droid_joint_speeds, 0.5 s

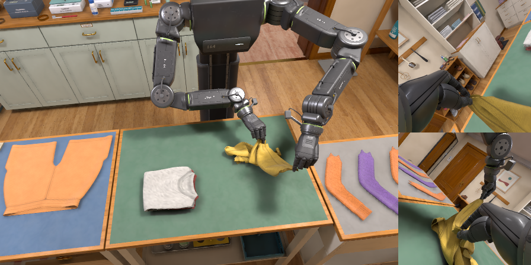R joints 45 18 -89 107 -21 -67 80, 465 97 873, 47 21 -86, 78 35 52, 0, tips 12 33 105, 14 45 106, 6 38 53, -8 34 48, -18 34 44. L joints 85 41 -96 85 61 -35 35, 661 142 976, 19 -9 -98, -89 41 -21, 0, tips 14 -34 105, 15 -46 106, 5 -38 53, -9 -36 47, -18 -35 43. Torso joints 746. Base. Camera 1080 -178 1695, -64 3 -77, 9 99 -4

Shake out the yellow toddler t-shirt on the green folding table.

[0.02, 0.01, 0.03, 0.06, 0.07, -0.03, -0.05, 1.00, 0.000, 0.000, 0.000, 0.000, 0.000, 0.000, 0.000, 0.000, 0.000, -0.002, 0.001, -0.001, 0.000, 0.000, 0.000, 0.00, 0.00, 0.00, 0.00, 0.00, 0.00, 0.00, 1.00, 0.000, 0.000, 0.000, 0.000, 0.000, 0.000, 0.000, 0.000, 0.000, 0.000, 0.000, 0.000, 0.000, 0.000, 0.000, 0.000, 0.000, 0.000, 0.000]
